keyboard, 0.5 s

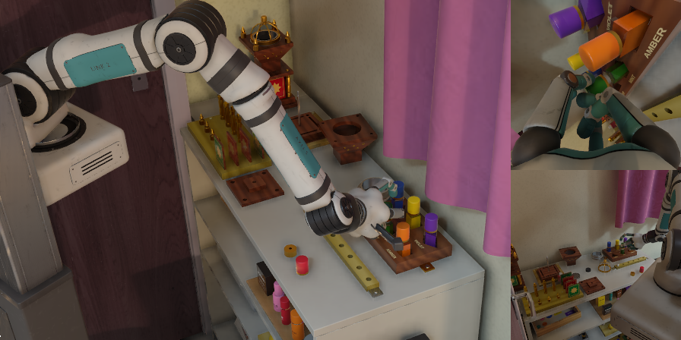R 191 1027 1354, 51 53 68, -86 23 46, 20, tips 0 -16 148, -22 7 87, -9 -14 111, -12 18 149, -39 -13 146. Base. Camera 1115, -4 55 83, 100 8 0

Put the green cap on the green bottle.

> e2 x14 thumb 0 -6 -1
